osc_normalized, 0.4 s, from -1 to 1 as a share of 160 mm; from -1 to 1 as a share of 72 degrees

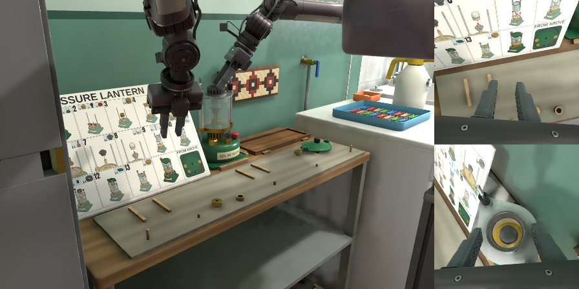R 582 24 253, 31 50 -81, 85 -53 0, 66. L 414 317 194, 41 -12 -91, -28 -96 0, 24. Base. Camera -243 740 433, 72 -61 -33, -65 -76 0

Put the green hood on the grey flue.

[-0.095, -0.168, 0.414, 0.001, -0.001, -0.129, 0.34, 0.000, 0.000, 0.000, 0.000, 0.000, 0.000, 0.56, 0.000, 0.000, 0.000]
